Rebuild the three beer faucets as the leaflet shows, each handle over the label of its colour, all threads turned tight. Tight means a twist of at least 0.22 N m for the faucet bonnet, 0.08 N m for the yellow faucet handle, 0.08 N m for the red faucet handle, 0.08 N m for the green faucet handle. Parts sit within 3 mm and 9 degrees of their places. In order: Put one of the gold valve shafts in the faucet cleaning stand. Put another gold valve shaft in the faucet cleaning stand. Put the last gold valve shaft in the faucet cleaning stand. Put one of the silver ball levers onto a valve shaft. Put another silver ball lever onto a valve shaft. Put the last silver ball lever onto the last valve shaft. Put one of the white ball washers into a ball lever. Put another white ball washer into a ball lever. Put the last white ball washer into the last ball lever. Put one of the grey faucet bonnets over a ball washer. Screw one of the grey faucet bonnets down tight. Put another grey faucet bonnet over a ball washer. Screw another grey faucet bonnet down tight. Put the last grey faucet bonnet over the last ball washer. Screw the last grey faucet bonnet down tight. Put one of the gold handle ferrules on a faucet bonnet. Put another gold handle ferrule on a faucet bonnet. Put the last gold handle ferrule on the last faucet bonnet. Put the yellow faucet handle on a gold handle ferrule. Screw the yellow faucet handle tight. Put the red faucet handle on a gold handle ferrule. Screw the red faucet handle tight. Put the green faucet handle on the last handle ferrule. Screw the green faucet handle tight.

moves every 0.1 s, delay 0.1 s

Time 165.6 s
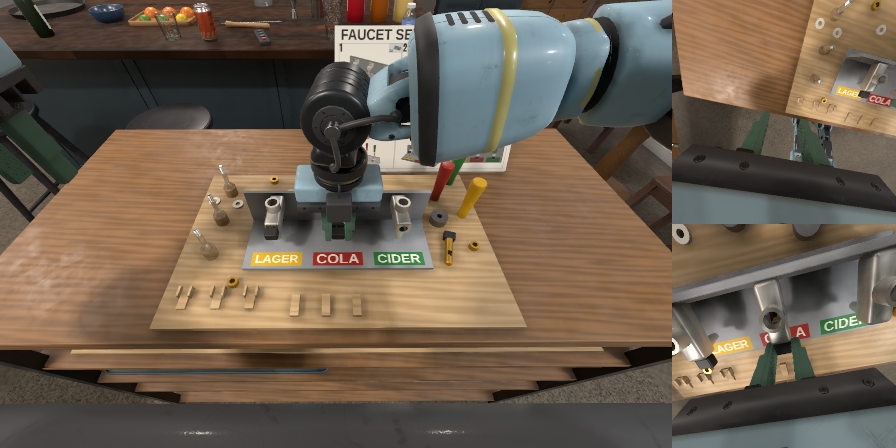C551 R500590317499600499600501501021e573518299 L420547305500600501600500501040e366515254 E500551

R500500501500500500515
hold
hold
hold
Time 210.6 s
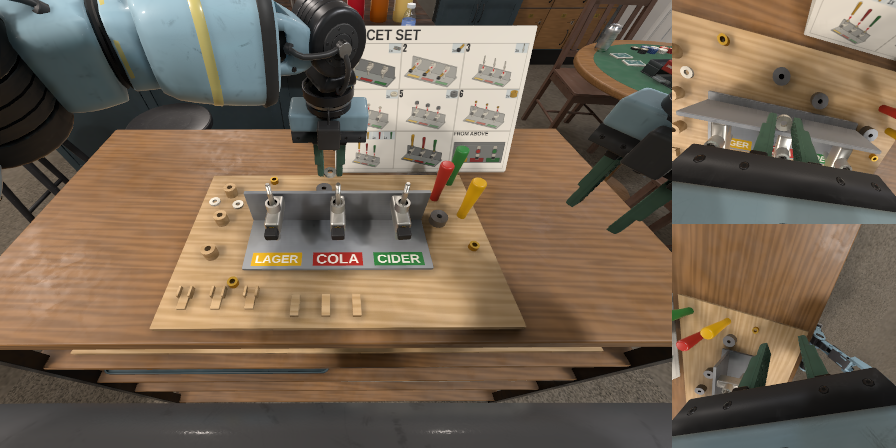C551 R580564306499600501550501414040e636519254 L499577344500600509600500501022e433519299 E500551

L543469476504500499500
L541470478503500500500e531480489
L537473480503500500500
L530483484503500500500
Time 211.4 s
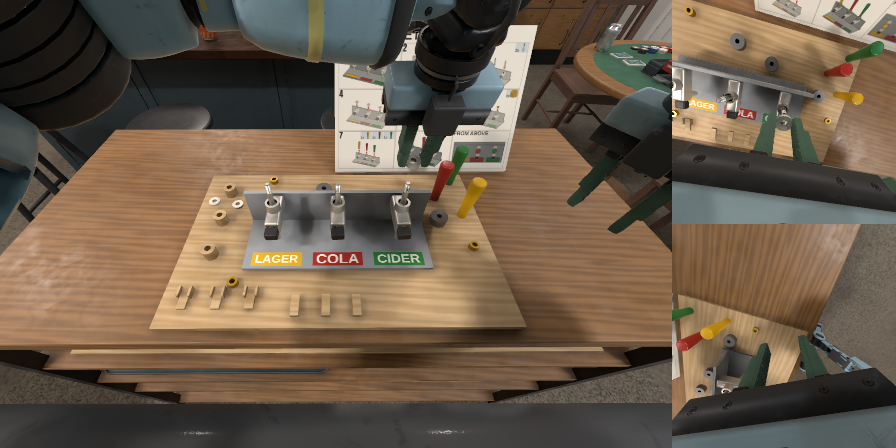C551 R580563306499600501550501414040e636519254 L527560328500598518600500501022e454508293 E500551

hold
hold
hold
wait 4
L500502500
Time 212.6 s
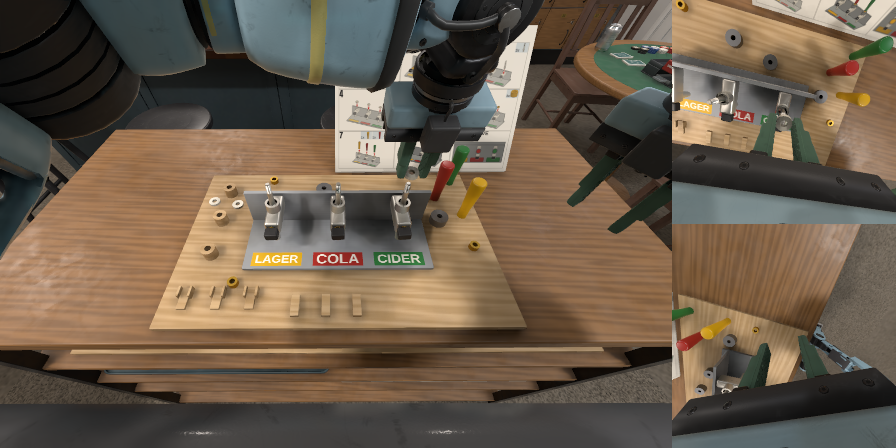C551 R580563306499600501550501414040e636519254 L528564328500598518600499501022e454510294 E500551

L500506500
L500506500
L500506500
L500506500
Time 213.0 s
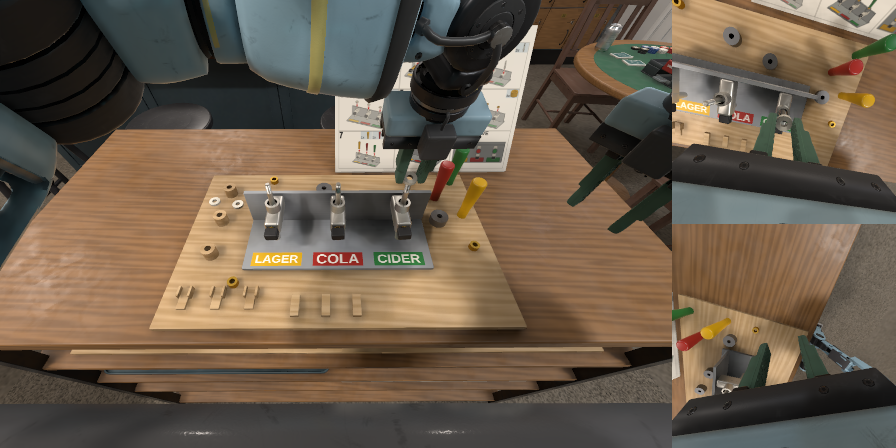C551 R580563306499600501550501414040e636519254 L527567328500598518600500501022e454511294 E500551

L500505500
L500505500
L500506500
L500506499
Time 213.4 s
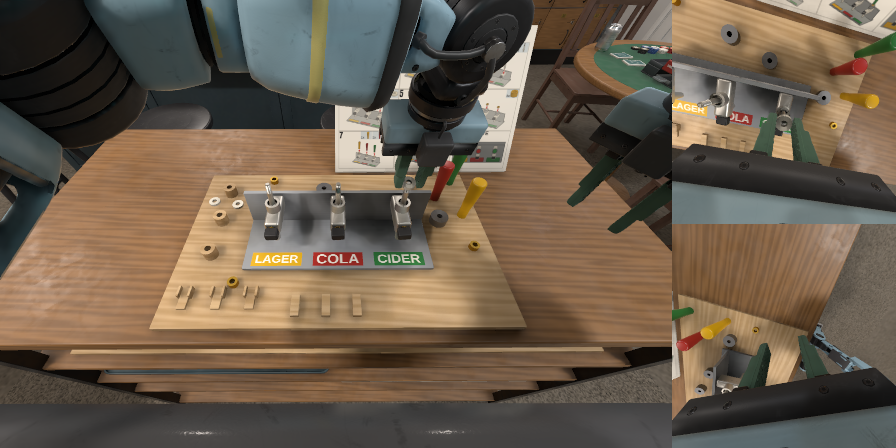C551 R580563306499600501550501414040e636519254 L528569328500598518600499501022e454512295 E500551

L500505499
L500505500
L500506500
L501506500
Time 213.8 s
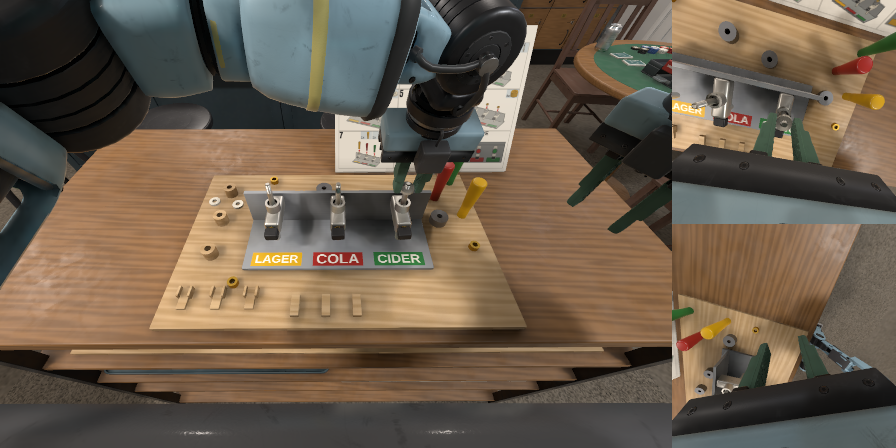C551 R580563306499600501550501414040e636519254 L527572328500598518600500501022e454514295 E500551

L501505500
L500504500499500500500
L500505500496500500500
L500505500493500500500
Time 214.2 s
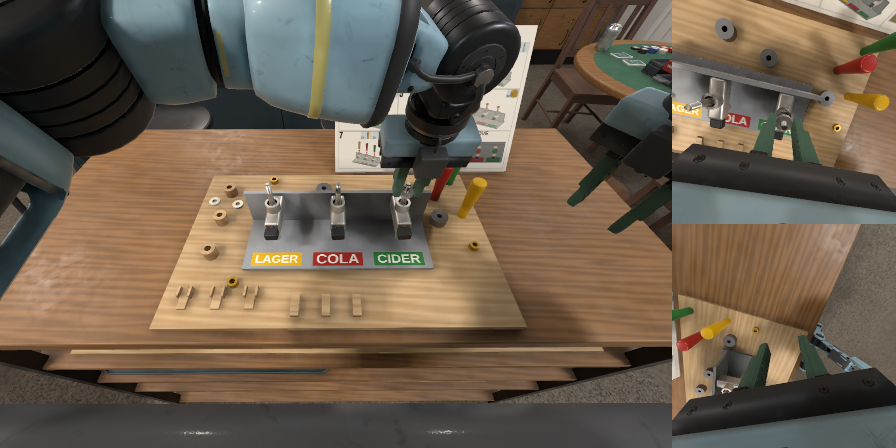C551 R580563306499600501550501414040e636519254 L528574328500599516600499501022e454515296 E500551

L500505500492500500500
L500504500492500500500
L500505500493500499500
L500505500494500500500
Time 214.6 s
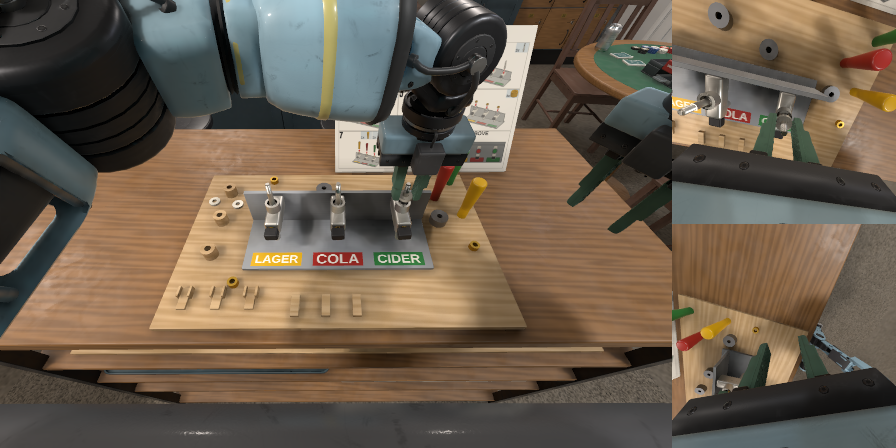C551 R580563306499600501550501414040e636519254 L528576328501600504600499501022e456519297 E500551

L499506501
L500506500499500500500
L500505500
hold
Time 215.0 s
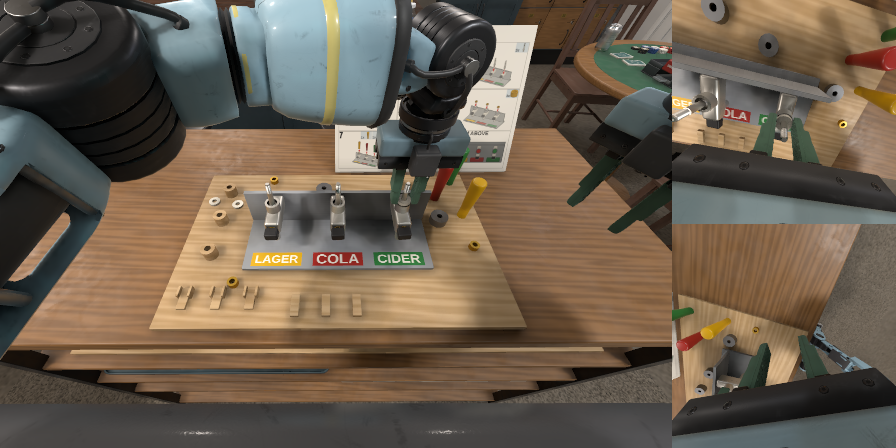C551 R580563306499600501550501414040e636519254 L528579328501600500600499501022e456522297 E500551

hold
L500500500500500500515
hold
hold
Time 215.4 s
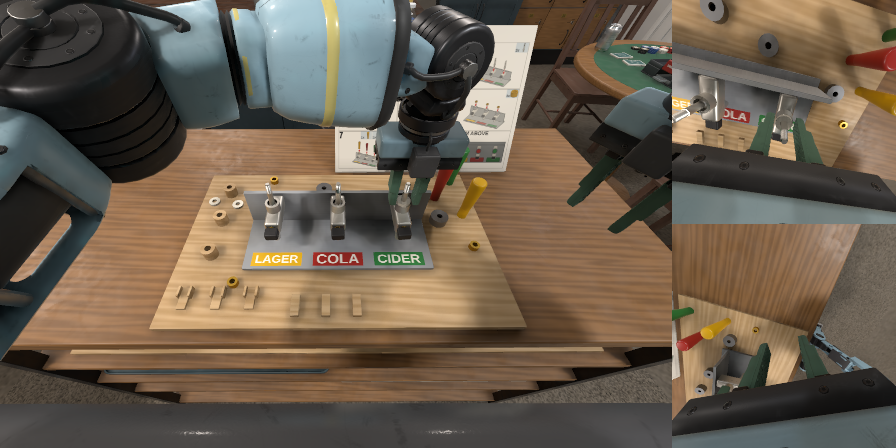C551 R580563306499600501550501414040e636519254 L528579328501600500600499501027e456522297 E500551

hold
hold
L501494500
L500484500
L499474500
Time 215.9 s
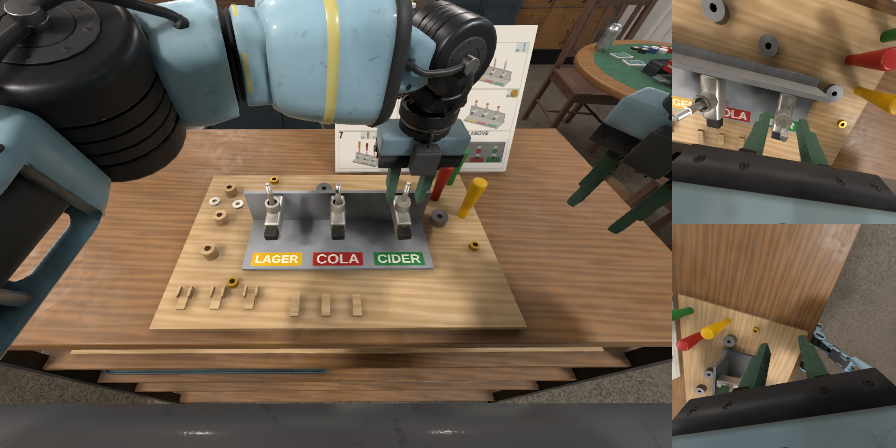C551 R580563306499600501550501414040e636519254 L528577328501600500600499501037e457522297 E500551

L496467501500500500503
L485472504e487483497
L469485508
L455498512
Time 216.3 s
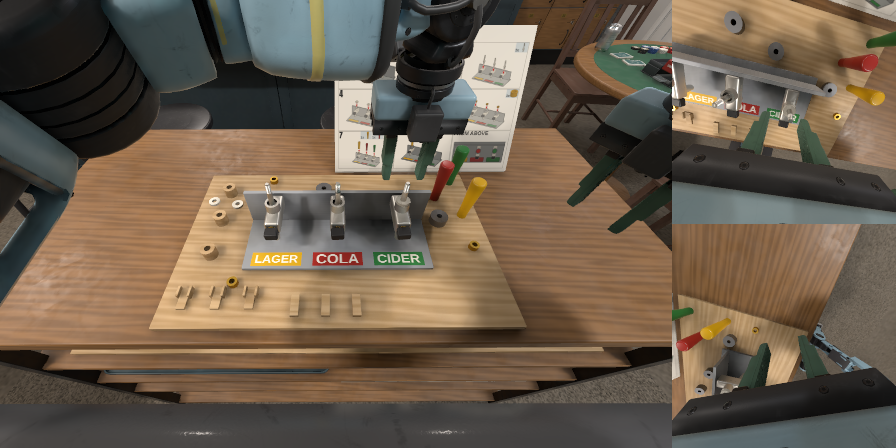C551 R580563306499600501550501414040e636519254 L523565329501600500600499501040e454515296 E500551

L446506514
L443512515
L444517515
L445519515e456507498
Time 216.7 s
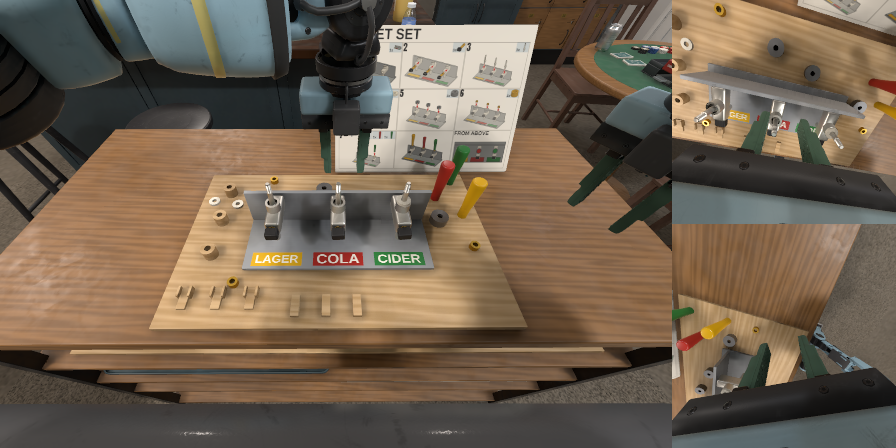C551 R580563306499600501550501414040e636519254 L499569335501600500600499501040e434515298 E500551

L445520514
L445520514
L445522514
L447522514
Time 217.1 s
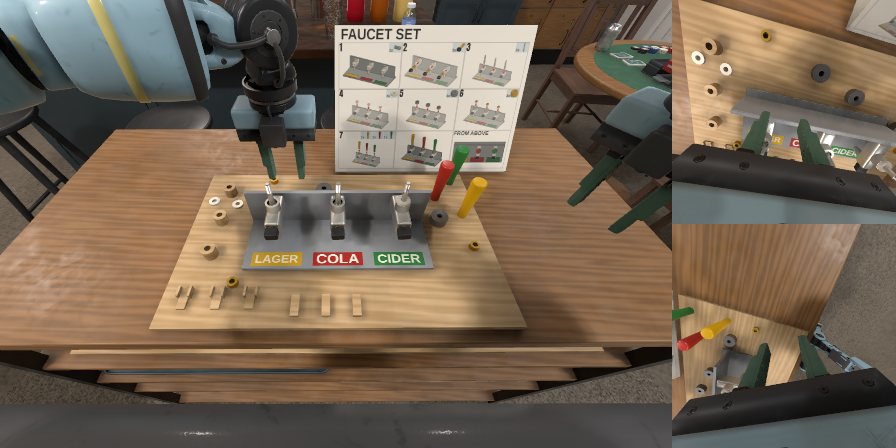C551 R580563306499600501550501414040e636519254 L478576341501600500600499501040e414520296 E500551

L448524514
L451524513e475511492
L457524511
L470520508
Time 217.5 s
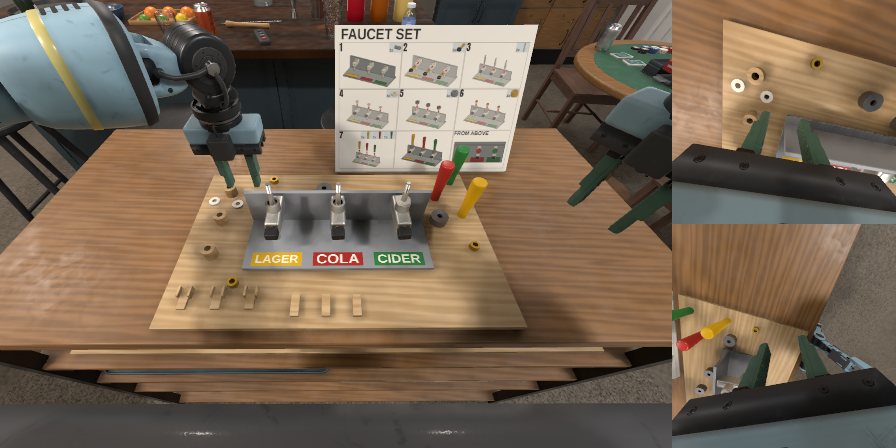C551 R580563306499600501550501414040e636519254 L453588347501600500600499501040e400526292 E500551

L485517504
L496511501
hold
L500501500
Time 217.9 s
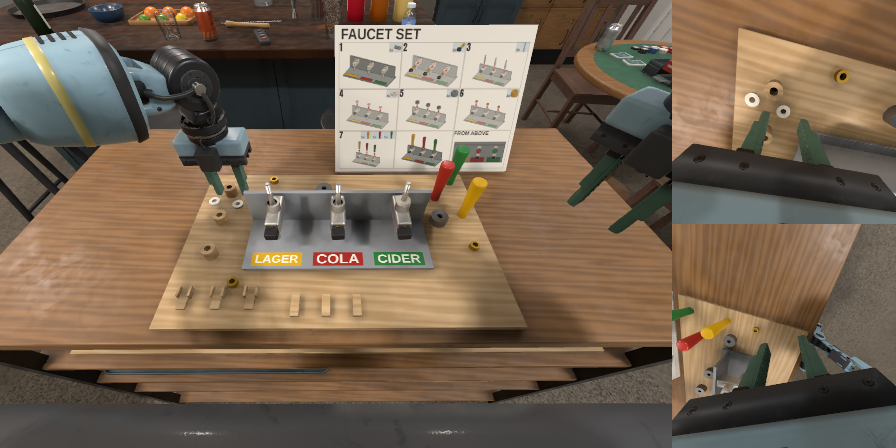C551 R580563306499600501550501414040e636519254 L447594349501600500600499501040e396530290 E500551

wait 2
L500501500
L500510500500500501500
L499519500
L499521500
